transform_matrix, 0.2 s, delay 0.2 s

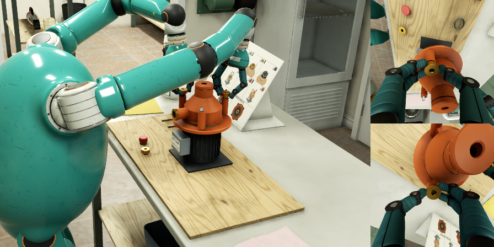R 543 -46 234, -20 -1 -98, -61 78 11, 21, tips 0 -19 145, 12 20 146, -12 19 146. L 422 25 235, 10 -16 -98, 99 14 7, 20, tips 0 20 145, 12 -18 146, -12 -18 146. Base. Camera -228 -1359 813, 39 82 -42, 91 -42 4
right matrix: -0.767 -0.610 -0.197 0.543 -0.620 0.784 -0.013 -0.046 0.162 0.113 -0.980 0.234; gripper: 0.021; thumb: 0.000 -0.019 0.145; index: 0.012 0.020 0.146; middle: -0.012 0.019 0.146
left matrix: -0.129 0.987 0.097 0.422 0.976 0.144 -0.163 0.025 -0.175 0.074 -0.982 0.235; gripper: 0.020; thumb: 0.000 0.020 0.145; index: 0.012 -0.018 0.146; middle: -0.012 -0.018 0.146
base: 0.000 0.000 0.000

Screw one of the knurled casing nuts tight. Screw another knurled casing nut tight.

right matrix: -0.955 0.220 -0.197 0.541 0.226 0.974 -0.008 -0.045 0.190 -0.052 -0.980 0.234; gripper: 0.006; thumb: 0.000 -0.011 0.142; index: 0.012 0.014 0.144; middle: -0.012 0.015 0.144
left matrix: 0.692 0.715 0.103 0.422 0.721 -0.674 -0.161 0.025 -0.046 0.185 -0.982 0.235; gripper: 0.006; thumb: 0.000 0.011 0.142; index: 0.012 -0.011 0.144; middle: -0.012 -0.012 0.145
